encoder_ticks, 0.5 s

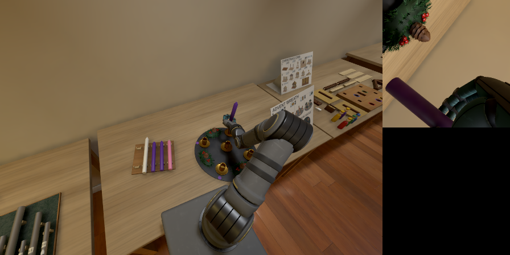R joints 68 44 24 117 -41 -53 -81, 496 -321 165, 62 -76 -21, 78 63 0, 16, tips 13 25 104, 17 54 105, 3 54 104. Torso joints 596. Base. Head -22 48. Camera 12 128 767, 62 -25 -74, -37 -93 0
2827,2550,2321,3379,1580,1441,1121,16,13,25,104,17,54,105,3,54,104,596,0,0,2048,1798,2594

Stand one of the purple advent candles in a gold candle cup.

2839,2580,2303,3349,1536,1424,1134,1,15,43,98,17,43,101,3,47,102,596,0,0,2048,1798,2594
